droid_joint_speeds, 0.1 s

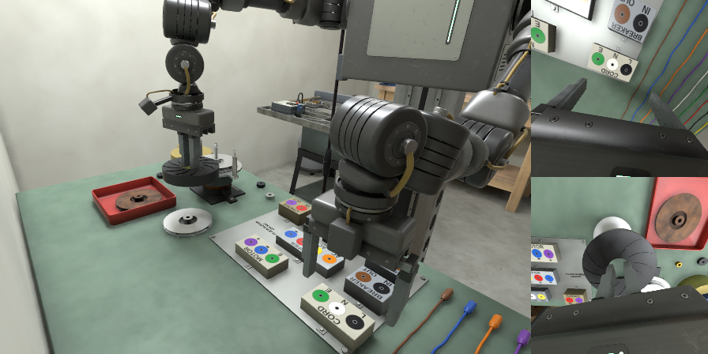R joints 96 30 -116 85 -67 7 -42, 577 -275 1000, 1 0 -100, 14 -99 0, 16. L joints 43 -9 0 67 -20 -111 24, 641 154 959, 0 0 -100, 0 100 0, 110. Torso joints 862. Base. Camera 956 278 1253, -69 -60 -40, -67 74 3

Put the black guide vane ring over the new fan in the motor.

[0.36, 0.53, 0.14, 0.96, -0.29, -0.04, 0.36, 0.82, 0.00, 0.00, 0.00, 0.01, 0.00, 0.00, 0.00, 0.00, 0.000, 0.000, 0.000, 0.00]
